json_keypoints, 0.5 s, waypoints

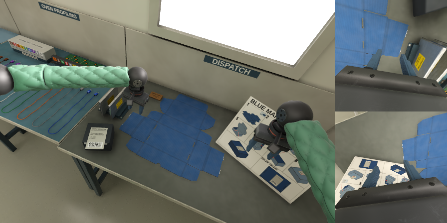R 828 -372 251, -1 -3 -100, -17 99 -3, 67. L 801 196 112, -1 3 -100, -12 99 4, 51. Base. Camera 321 -195 808, 61 27 -74, 53 -84 13
{"right": {"points": [828.9, -367.7, 371.3, 835.3, -414.5, 252.7, 820.6, -328.6, 250.1]}, "left": {"points": [803.0, 191.4, 232.2, 797.3, 231.0, 113.6, 805.7, 160.1, 111.0]}, "base": [0.0, 0.0, 0.000]}

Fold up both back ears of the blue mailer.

{"right": {"points": [878.6, -299.0, 272.5, 882.3, -331.9, 153.5, 876.0, -273.9, 151.6]}, "left": {"points": [880.2, 193.7, 153.3, 877.1, 210.6, 33.8, 882.9, 184.4, 32.9]}, "base": [0.1, 0.0, 0.000]}
